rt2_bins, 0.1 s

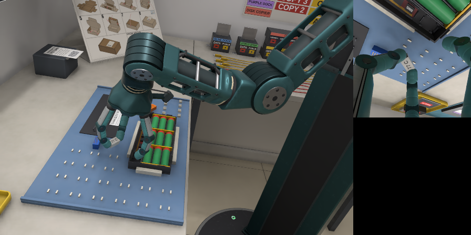R 506 -249 889, 18 -8 -98, 60 79 5, 51, tips 0 -19 153, 49 28 153, -22 13 155. Base. Camera 769 194 1296, -59 -60 -54, -77 62 14

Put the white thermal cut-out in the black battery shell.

0 121 134 127 135 140 147 193 128 128 128 128 128 128 128 128 128 128 128 128
